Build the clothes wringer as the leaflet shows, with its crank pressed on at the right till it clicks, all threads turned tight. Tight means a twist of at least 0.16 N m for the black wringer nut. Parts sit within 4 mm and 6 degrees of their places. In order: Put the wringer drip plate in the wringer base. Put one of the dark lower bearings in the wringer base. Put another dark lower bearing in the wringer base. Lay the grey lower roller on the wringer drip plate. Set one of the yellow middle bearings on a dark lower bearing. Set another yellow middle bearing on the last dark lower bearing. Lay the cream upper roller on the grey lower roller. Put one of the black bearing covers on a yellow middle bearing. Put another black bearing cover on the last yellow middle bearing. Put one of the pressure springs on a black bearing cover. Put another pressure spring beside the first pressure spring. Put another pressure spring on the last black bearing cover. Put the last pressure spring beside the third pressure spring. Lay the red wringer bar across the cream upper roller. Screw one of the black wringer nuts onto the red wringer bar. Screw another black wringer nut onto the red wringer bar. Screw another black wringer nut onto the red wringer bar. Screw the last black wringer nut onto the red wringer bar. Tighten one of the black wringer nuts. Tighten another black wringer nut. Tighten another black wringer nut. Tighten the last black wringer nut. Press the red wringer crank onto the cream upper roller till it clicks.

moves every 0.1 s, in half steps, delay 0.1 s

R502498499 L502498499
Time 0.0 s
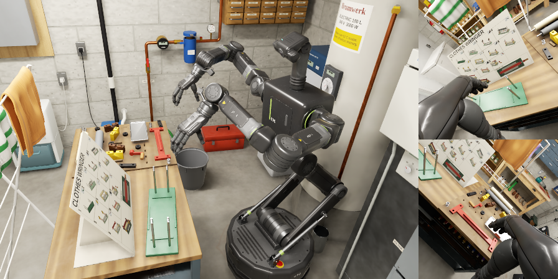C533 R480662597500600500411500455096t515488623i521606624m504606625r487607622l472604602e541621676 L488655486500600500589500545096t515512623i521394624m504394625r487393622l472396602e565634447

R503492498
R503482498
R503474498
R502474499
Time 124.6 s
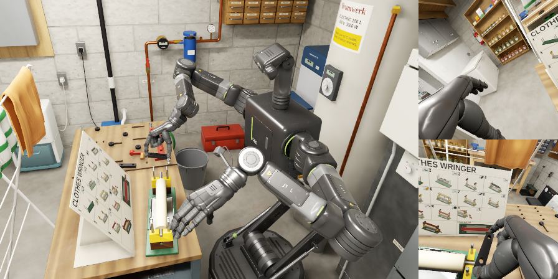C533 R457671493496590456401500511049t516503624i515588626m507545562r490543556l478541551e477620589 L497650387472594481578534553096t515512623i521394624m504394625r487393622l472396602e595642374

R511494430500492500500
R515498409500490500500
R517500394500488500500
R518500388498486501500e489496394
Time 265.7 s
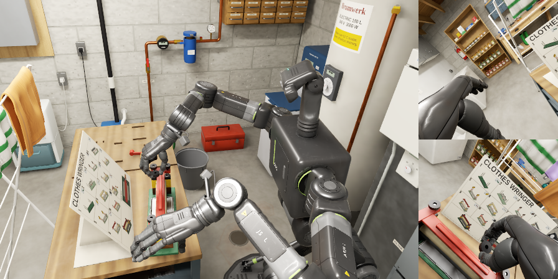C533 R463667454500600499406500466018t516530624i524563626m506563625r490543556l478542551e500628540 L478650367467594490590534528096t515512623i521394624m504394625r487393622l472396602e569642327

R542502397e483486410
R542506400500496500500e488486407
R539510403500494500500
R533514419
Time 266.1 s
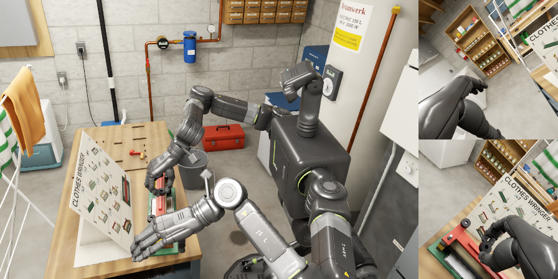C533 R470668435500600500407500464018t517530624i524563626m506563625r490543556l478542551e498626526 L478650367467594490590534528096t515512623i521394624m504394625r487393622l472396602e568642327

R526514439498496501500
R516510465
R509504488
hold
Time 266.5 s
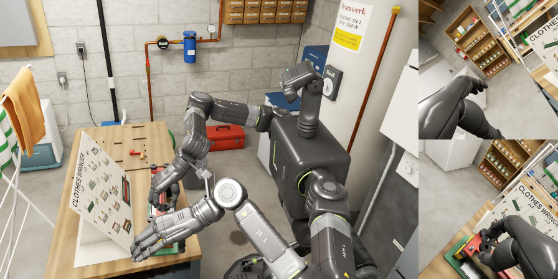C533 R474671423500600500408500461018t517530624i524563626m506563625r490543556l478542551e497627514 L478650367467594490590534528096t515512623i521394624m504394625r487393622l472396602e568643327

Rt500518495i498489497m500492497
hold
hold
hold
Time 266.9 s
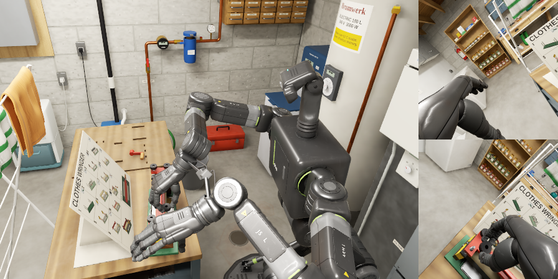C533 R474671423500600499408500461019t515529625i524562626m506563625r490543556l478542551e497627513 L478650367467594490590534528096t515512623i521394624m504394625r487393622l472396602e568643327

R500498504
R501498506
hold
hold
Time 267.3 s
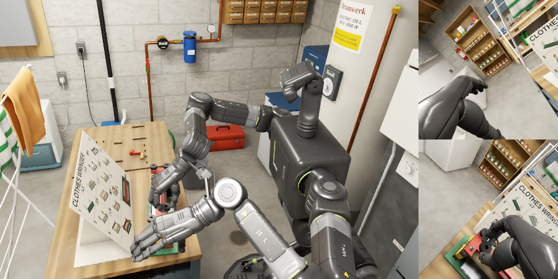C533 R474671424500600499408500461019t515529625i524562626m506563625r490543556l478542551e497628514 L478650367467594490590534528096t515512623i521394624m504394625r487393622l472396602e568643327

hold
R507506489
R511514477
R511518479502500499500
R504516491
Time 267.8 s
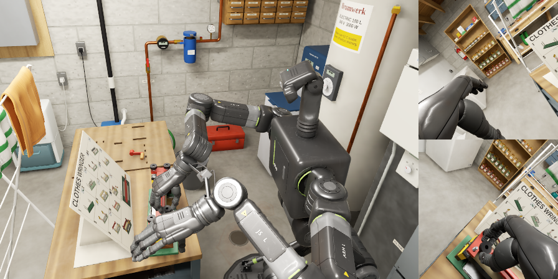C533 R475673421500600499408500461019t515529625i524562626m506563625r490543556l478542551e497628511 L478650367467594490590534528096t515512623i521394624m504394625r487393622l472396602e568643327

R501516502
R502514503
R502514503
R501512502
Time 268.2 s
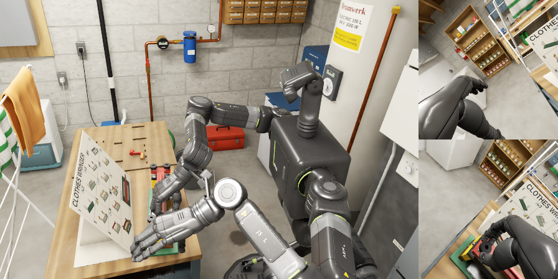C533 R476676420500600500408500461019t515529625i524562626m506563625r490543556l478542551e497630510 L478650367467594490590534528096t515512623i521394624m504394625r487393622l472396602e568643327

R503508501
hold
R502498503
hold
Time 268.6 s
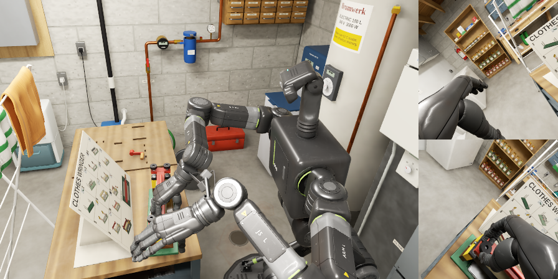C533 R476678420500600500408500461019t515529625i524562626m506563625r490543556l478542551e497631510 L478650367467594490590534528096t515512623i521394624m504394625r487393622l472396602e568643327

hold
hold
Li501500500r500508501l500501501
Li502500500m501500500r500538496l502520507
Rt503519494 Li502500500m502500500r502563471l505552499
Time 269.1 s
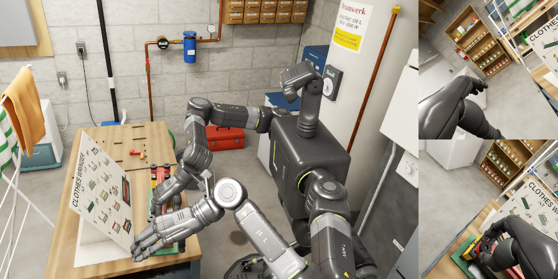C533 R476678420500600500408500461019t515529625i524562626m506563625r490543556l478542551e497631510 L478650367467594490590534528096t515512623i522394624m504394625r488398622l472397603e568643327

Lr502554450l507563471
Lr503527451l505542452
Li501500500r501505472
Ll500500484
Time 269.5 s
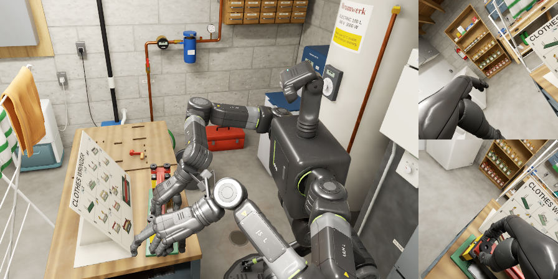C533 R476678420500600500408500461018t516529625i524562626m506563625r490543556l478542551e497631510 L478650367467594490590534528096t515512623i523394624m506394625r490460572l479462570e568643327

Ll501500498
Rt501510498i499495499m500496499 L498502515501488497500t500495501i500509501m500506500r500500499l501500497
R501496502t499500500i500499500m500499500 L491510536503468493500t500489501i500514501m500511500r500500499
R501496502t500499500i500501500m500501500 L481520561505446490500t500489501i500514500m500512500e377480552
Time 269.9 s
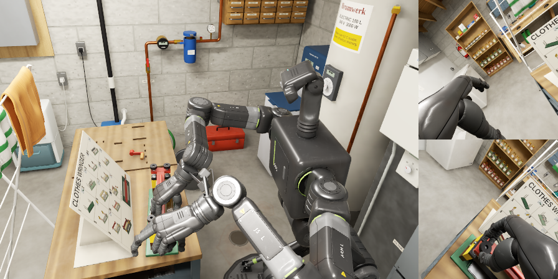C533 R476678420500600500408500461019t516529625i525563626m506564625r490543556l478542551e497631510 L478651369469594489588533533096t515509624i524400625m506397625r490460567l479461561e566642328

Rt500499500i500501500m500502500 L475528578507428489500t500487500i500511500m500512500e358452575
Rt501499500i500502500m500502500 L475528586507422489500t500488500i500512500m500512500e366414596
Rt500498500i500503500m500503500e501498497 L480526578508426490500t500487500i500513500m500512500e398388602
Rt500494499i499508499m500506499r500498504l500499503 L483520564509432492500t500487500i500512500m500512500e429388599
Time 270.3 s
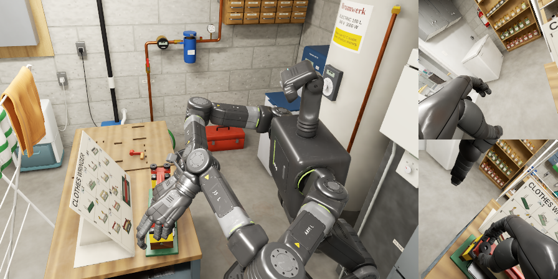C533 R475678420501600500408501461025t516526625i525565626m506566625r490543556l478542551e497631510 L472658386486597483560522577060t515492624i524419625m506415625r490460566l479461560e535627347

Rm500506500 L483520557510434494500t500489500i500510500m500512500e441406604
R503482501t499497499i499504499m500504500r500498507l501498506 L479526569513426494500t500490500i500505500m500511500e439424624
R501462502t499500500m500501500r500500504 L473534587516410495500t500498500i500503500m500505500e435446647
R499454510498496501500r500500504l500500503 L472536599518402499500t500498500m500503500e439466661
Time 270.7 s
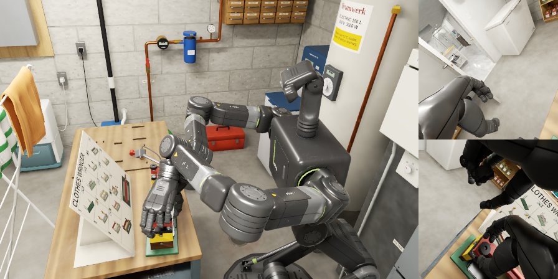C533 R476675420500600500408500461035t515522624i524571625m506572625r490541562l478539557e497629509 L468664399499599487512513599037t515479624i524428625m506428625r490460566l479461560e523611372

R497462518498492501500l500500502 L474538600520402502500i500501500e451492650
R490464530500480500500r500500502 L481534591515420505500t498502500e461516620
R486476546500466500500m501503501r500500502 L489530570510440505500t496506501e469528587
R484482562501450502500l501500501 L495524550505466501500t494510501e481526556
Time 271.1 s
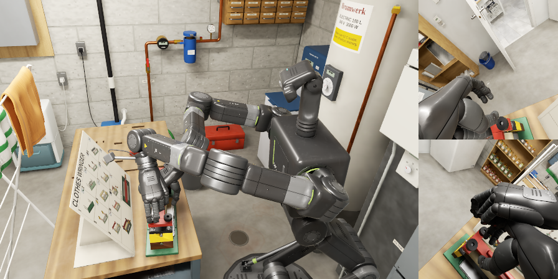C533 R473671427502600499410501456031t515522624i523571625m505566624r490541564l478539558e497628516 L463669414500600499457501590026t519470623i524429625m506429625r490458565l479460559e516610392

R479480576500440504500m502506501r500499501 Lt494511501r500501501
R472482592501436506500i501500500m502506501r500499501 Lt494509500r500501501
R467490604502438503500
R467498607501440502500m501500500 Lt500499500
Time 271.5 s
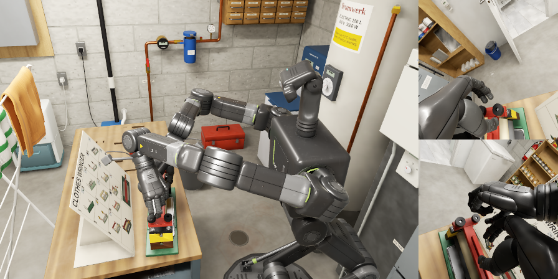C533 R468669443500600500435500424035t515522624i524571625m507573626r490540566l479539559e498633536 L463671419500600500448500585037t513481624i524429625m506429625r490460566l479461559e514612399

R466498605500440500500m500498499e525530576 Lt502496500
R466498602501440502500
R466498602501440502500m499499500
R470498600501440502500
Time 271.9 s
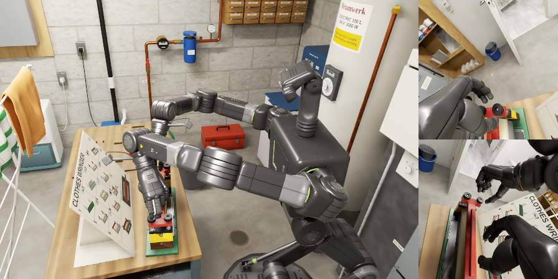C533 R460669465500600500471500404034t515522624i524571625m507571625r490540566l479539559e503639552 L463672419500600500448500586034t514478624i524429625m506429625r490460566l479461559e514613399

R471498595500444500500
R477506577500454500500
R485516552503468501500
R492516526503482501500
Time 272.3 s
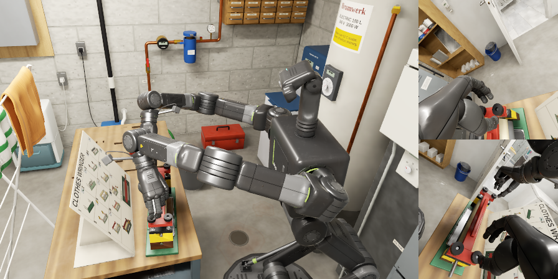C533 R455670483500600499506499400034t515522624i524571625m506571625r490540566l479539559e505644556 L463671419500600500449501586034t515478624i524429625m506429625r490460566l479461559e514613399

hold
hold
hold
hold
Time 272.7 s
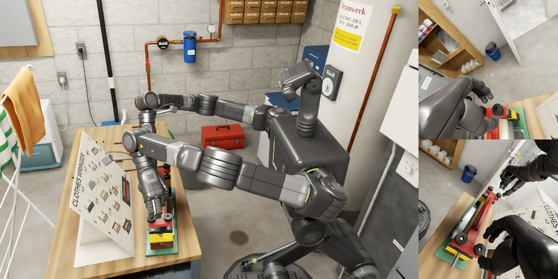C533 R454672486500600500511500401034t515522624i524571625m506571625r490540566l479539559e505645556 L463671419500600500449500586034t515478624i524429625m506429625r490460566l479461559e514613399

L502498499
hold
R502498496
R503498493
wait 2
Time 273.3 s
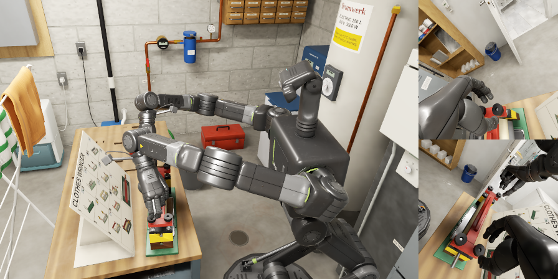C533 R454672485500600500511500401034t515522624i524571625m506571625r490540566l479539559e505645555 L463671419500600500449500586034t515478624i524429625m506429625r490460566l479461559e514613399

hold
R503514501e501502502 L502516496
R503530501e503508505 L504532495501500502500
R503536501 L504538495
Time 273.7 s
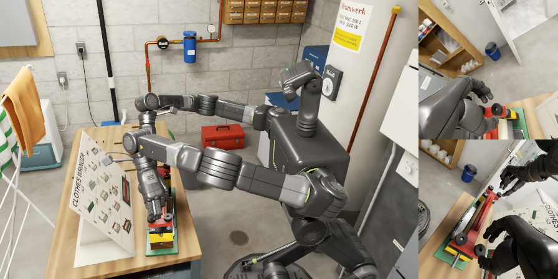C533 R454674485500600500511500401034t515522624i524571625m506571625r490540566l479539559e505645555 L463674419500600500449500586034t515478624i524429625m506429625r490460566l479461559e514613399

R502530499t500503500i500498500m500497500 L502530496t500498500i500503500m501503500
R502516499t500505500i500495500m500495500 L502516499t500495500i500505500m501505500
R503504498m500495500 L502506499i500505500m500505500
R503498498t500504500i500495500m500495500 Lt500495500i500505500m500505500
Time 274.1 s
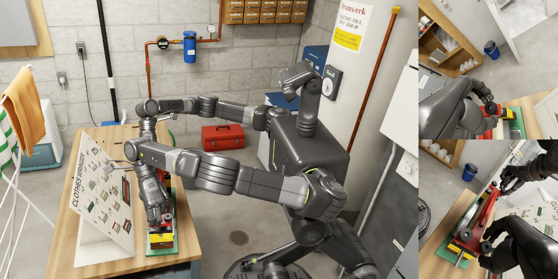C533 R454679485500600500511500401027t515526624i524568625m506568625r490540566l479539559e505648557 L463679418500600500448500586027t515475624i524432625m507432625r490460566l479461559e513616397

Rt500504500i500495500m500495500 L503498498t500496500i500505500m500505500
Rt500504500i500495500m500495500 Lt500496500i500505500m500505500
Rt501500500i499500500m500499499 Lt500497499i500502499m500502499
Rt501507498i499498499m500497498r500500499 Lt501490497i499504498m500504498r500500498l500499498
R502498499501522502500t501514496i499495498m500494497r500500497l500500498 L502498499500522500500t502483495i499506498m499506497r500500497l501500497
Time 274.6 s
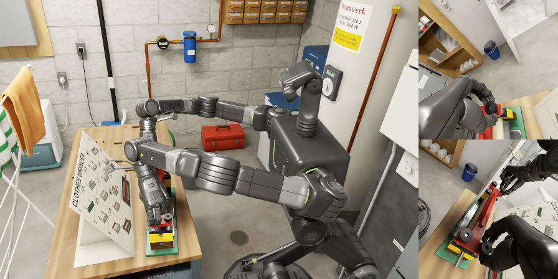C533 R454679485500600500511500401022t515527625i524564626m506564626r490540566l479539559e505648557 L463679418500600500449500586022t515473625i524436625m507436626r490460566l479461559e513616397

R502498499501564502500t501518495i499492498m500491497 L502498499500564500500t502482495i499507498m499507497
R502498499500594500500r500500497l501500497 L503496498500594500500i499508498m499508497r500500497l501500497e523460460
R503498498500602500500i498492498r500500497 L503496498500602500500t501484495i498509497r500500497
R503498498500600500500i498491497l501501498 L502498496500598500500l500500498
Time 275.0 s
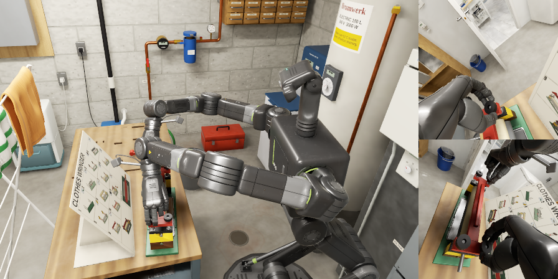C533 R454679485500600501473501404019t515530624i524564625m507564625r490540563l479539557e510647564 L463679419500600500484500599019t516470624i524436625m506436625r490460563l479461556e515612393

R502498496500598500500m499491496r500500497l500500498 L501498497500596500500r500500497l500500498e531474436
R501498497500598500500 L501496497500596500500
R502498499500598500500t502516495i499492498r500501497l500500498 L502496499500598500500m501507497r500499497l500499498e537488426
R502498499500608500500 L501496497502606499500
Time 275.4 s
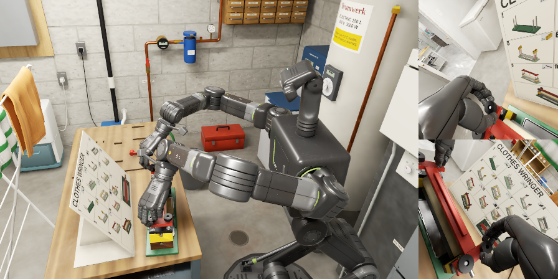C533 R454679485501600501418501443019t514530624i524563625m506564625r490540560l479540554e512642567 L463680418500600500552500586019t515471624i523436625m505437625r490460559l479461554e521606380

R502498499500616500500m500491497r500501498l500501498 L502496499502612499500e548512403
R501498497501616502500 L502498499503614501500t500483495i499508498r500499498l500499499
R502496499501614502500r500501498l500501498 L502496499501612502500e547532415
R502498499500602500500e465472416 L503496501501602502500
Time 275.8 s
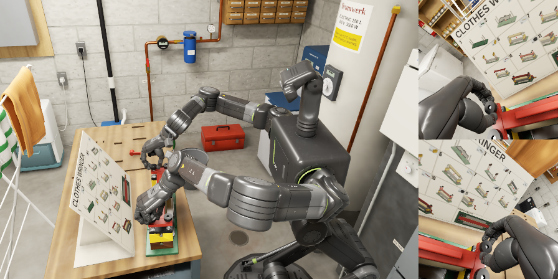C533 R454679485500600500402500518019t515530624i524563625m506564625r490541558l478540552e505639555 L463680418501600500597499524019t515471624i523436625m506437625r490459557l478460552e531608362

R502498499500590500500e476448423 L503496501500590500500r499499499l500499499
R503496501502582499500r499501499l500501500e486434427 L503496501500582500500
R503496501499580498500e491436428 L501496502500580500500
R503498501499578498500e497444429 L501496502503578501500e494574475
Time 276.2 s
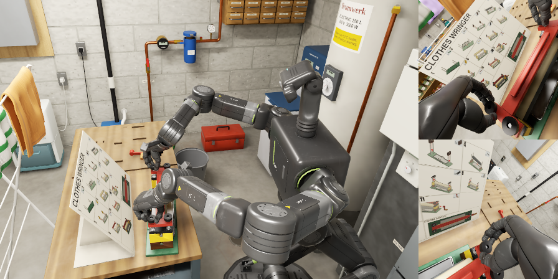C533 R454679485500600500434500575019t514530624i524563625m506564625r490542556l478541551e500631539 L463680418501600499591499458019t515470624i524436625m506436625r490458556l478458551e536615351

R503498501500580500500e499450426 L501496502501580502500e481596484
R503498501500582500500t501510497i499495498m500494498e503458423 L503496501500582500500t501489497i499505498m500505498r500499500e471608499
R503498501500594500500t500502500i500499500m500499500e504466418 L501496502498594501500t500497500i500501500m500501500r500499500e455602525
R503496501500598500500t500499500i500501500m500501500e503486423 L503498501500600500500t500501500i500499500m500499500r500501500
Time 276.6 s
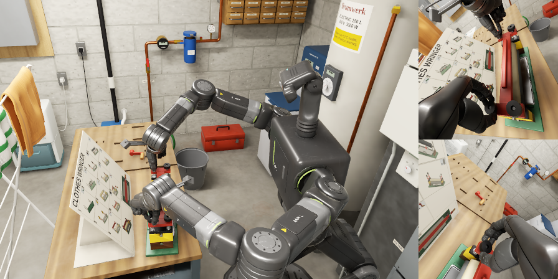C533 R454679485500600500485500599019t515530624i524564625m506564625r489542556l478542551e499620525 L463679418500600500555500417019t514471624i524436625m507436625r490458556l478458551e534632347

R503496501500570500500t500499500m500502500 L504498502502572499500t500501500i500499500m500499500r500501500e459538541
R503498501497526499500t500498500i500502500e502498480 L504496502500528500500t500502500i500499500m500498500
R504496502497470499500t500498500i500502500m500502500 L504496502498472501500t500502500i500498500m500498500
R505492501500426500500t500496500i500504500m500504500e514462531 L503492501498428501500t500503500i500497500m500497500
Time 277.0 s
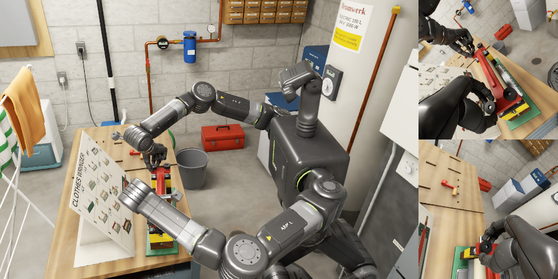C533 R453680485500600500532500595024t514528624i525566626m506566626r489542556l478542551e500618515 L463680418501600500511500401024t515473625i524434625m506434625r490458556l478458551e527642353

R505494501500406500500t500497500e517460548 L504494500500406500500
R501496502500404500500i499502500r500500503l501498503 L504496502500406500500m500498500r500502503l500501501
R499498503500408500500r500499504l500499503 L500498504500408500500r500501506l501502505
R499498503500410500500t501500500m500499500r501498507l501498505 L499498505500410500500
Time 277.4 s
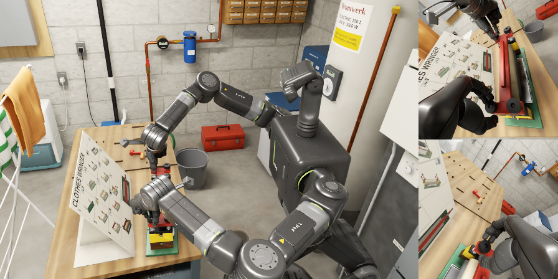C533 R454679485500600500474500597030t514524624i524569626m506570626r489542557l478542552e503610523 L463679418501600500563499422030t515476625i524431626m507431626r490459556l478458551e534637346

R501498502498412501500r500500504l500499502 L500496504500410500500r500500503e497454511
R504498502498412501500r500500504l500500502 L502496503500410500500i500499500r500500502l500500503
R502496503500404500500r500500502l500500502 L503496501500402500500r500500502l500500502
R502498503500394500500r500500502 L501500502500390500500r500500502e454474556
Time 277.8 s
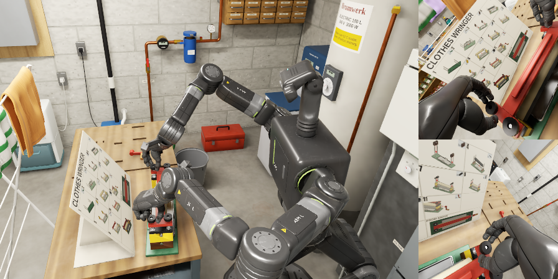C533 R454679485500600500422500562030t515524624i524569626m506569626r490541563l478540556e507608538 L463679418501600500597499475030t515476624i524431626m507431626r490460562l478460556e534629348

R501498502500390500500r500500502 L499498503498388501500r500500502l500500502
R501500502498392501500l501500502e530534585 L499498503498392501500r500500502e446478580
R501498502497396499500r500499501 L501496502500394500500r500500502
R503498501499408498500r500499501 L503496501500404500500e456490578
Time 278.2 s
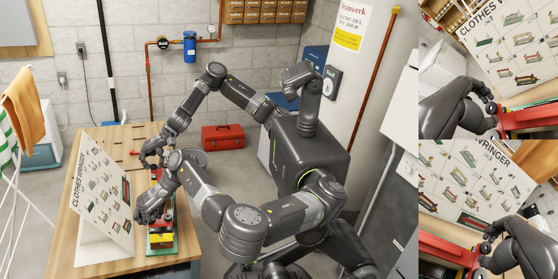C533 R454679485500600501402500481030t515524624i524569626m506569626r490541565l478540558e514615561 L462679418500600501582500557030t515476624i524430626m507431626r490460565l478460559e521623365

R503498501500416500500l500499501e509520523 L504500500499414498500l501501501e467476576
R500498500498420501500e503540524 L503500498499418498500e478456579
R500498500498420501500e492570521 L503500498499418498500e486450581
R501500502498420501500e481590511 L503498501500420500500e485472572
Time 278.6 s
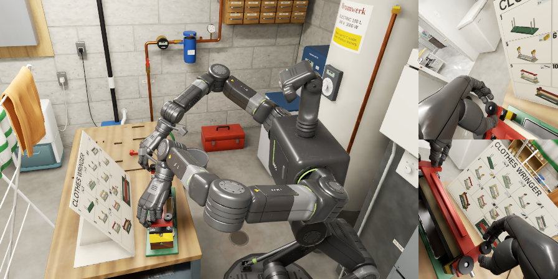C533 R454679485500600501425501433030t515524624i524569626m506569626r490540566l478539560e515620565 L463679418500600500540500592030t515476624i524430626m507431626r490460566l479461560e517619377

R503504501500416500500t500503500i500496500m500496500e470596490 L503502501500418500500t500497500i500503500m500503500e480500566
R502502499500404500500t500505500i500494500m500494500e459598464 L501502497500406500500t500494500i500506500m500506500e481510565
R502500496500394500500i500494499m500494499 L502500496500396500500e483510569
R502498496500422500500t500504500i500493499m500494499e465540446 L503498498500424500500t500495500i500506500m500506500
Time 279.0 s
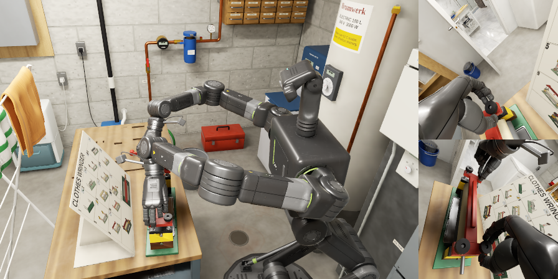C533 R454679485500600500476500403025t515527624i524566626m506566626r490540566l478539560e510638564 L463679418500600500480500598025t515473625i524433626m506433626r490460566l479461560e514616391

R503494498499464503500t500501499i500498499m500498499 L503496498500466500500t501500500i500506500m500501500
Rt500509498i499496499m500496499r500500498l501501498 Lt501494498i499503499m500504498l500500499
Rt500514496i499495498m500495498r500500497 Lt502487496i498504498m499507497r500500497l500500498
Ri499494498l501501497 Lt503482495i498505498m499508497l501500497
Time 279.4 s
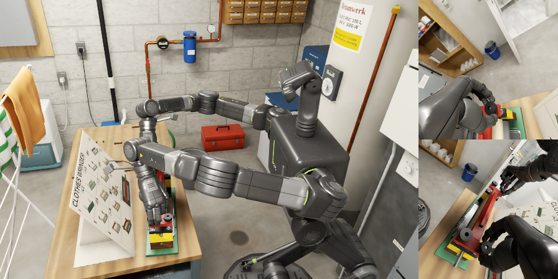C533 R454679485500600500511500401021t515528624i524564625m506564626r490540565l479539559e506643558 L463679418500600500448500585021t514473625i524437626m507436626r490460566l479461559e512617397

R502496499502516499500t501514496i499493498m500493497r500500497 L502498499500516500500t502484495i499507497r500500497
R503496498502554499500r500500497l501500498 L503498498501554502500t502484496i499508498r500500497l501499497e511472484
R503498498501586502500r500500497l500500498e533472550 L503498498503586501500m500508497r500500497
R502496499499596503500r500500497l500500498 L503498498500598500500l500500498
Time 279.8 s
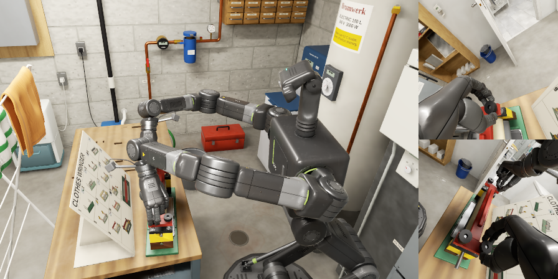C533 R454680485500600501495501400019t515529624i524563625m506563625r490540562l479540556e508643561 L463680418500600500462500593019t515470624i524437625m506437625r490460562l479461557e513615395

R502496499500596500500t502515496i499492498m500491497r500500497l500500498 L502498499500594500500t500483495i498509497r500500497l500500498
R501498497500592500500m499491496l500501498 L502498499500590500500l500500498e526476447
R501498497500590500500t503515496i498492498r500501497l500501498e504460500 L502498499500590500500t499483495r500499497l500499498
R502496499498590501500t503516495l500501498 L502498499500590500500i499509497l500499498
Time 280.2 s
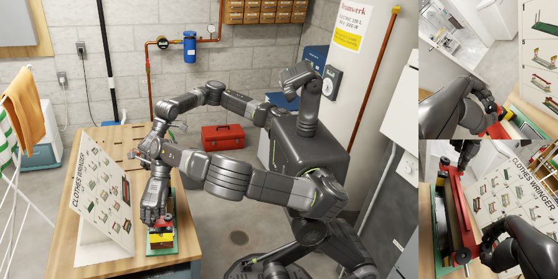C533 R454680485500600501429501430019t514529624i524563625m506563625r490540559l478540553e513634568 L463679418500600500536500593019t516470624i523436625m506437625r490460559l479460553e520608382

R502496499500594500500t503514496i498494498m500493497l500501498e484464470 L502498499502592499500e535492427
R501498497500604500500t503515495i499492497r500501499 L502498499502600499500
R502496499500612500500t502510497i499494498m500495498 L502498499501610502500t499483495r500499499l500499499
R502496499500612500500t502512497m500494498r499502499e458474416 L502498499501612502500e549528407
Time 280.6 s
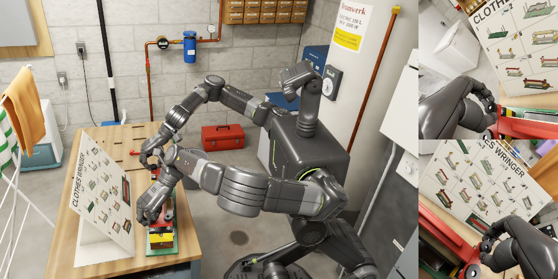C533 R454680485501600500402501482019t515529624i524563625m506563625r490541557l478542551e510629562 L463679418501600500582499557019t515471624i524437625m506437625r490459557l478459552e526607370

R502496499502610499500t502514496i498493498m500493497 L502498499500610500500
R502496499503602501500t502516495i498492498m500492497 L502498499500600500500r499499499
R502496499500590500500e472492419 L502498499500586500500
R503496501500582500500i499492498e482474424 L503498501503580501500
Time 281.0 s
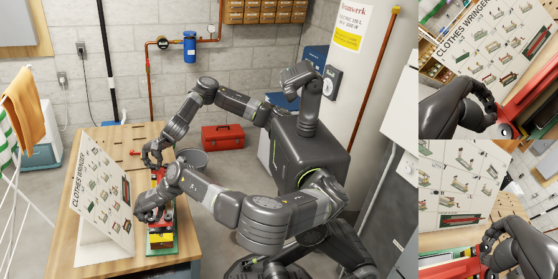C533 R454680485500600500417500555019t515529624i524563625m506563625r490542556l478542551e503625545 L463680418501600499599499484019t515471624i524437625m506437625r490458556l478458551e535614353

R503496501500580500500e493456423 L501498502502580499500e507524481
R503496501500578500500t503513496i499493498m500494498e498450419 L501496502500580500500e492570484
R503496501500578500500t502511497i499495498m500495498e502456419 L501496502500580500500e477602489
R502496499500584500500t501506499i499497499m500497499e500476423 L502498499502584499500t500490497i499504499m500504498e469614500
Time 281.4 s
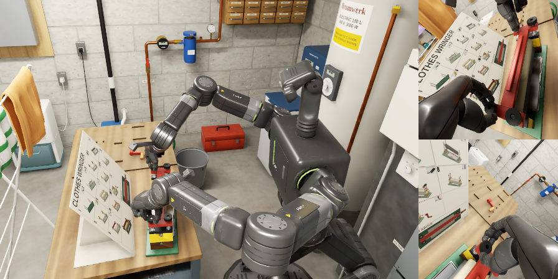C533 R454680485500600500460500592019t515529624i524563625m506563625r490543556l478542551e501618530 L463679418500600499574499433019t514471625i524437625m506437625r489458556l478458551e536622348

R503496501500596500500t500501500i500499500m500499500 L503498501500596500500t500499500i500501500m500501500e453598531
R503496501500596500500t500499500i500501500m500501500 L503498501500596500500t500501500i500499500m500499500
R503498501499560498500t500498500 L501498502500564500500t500502500i500499500m500499500
R504498502500514500500t500498500i500502500m500501500 L504498502500516500500t500502500i500499500m500498500
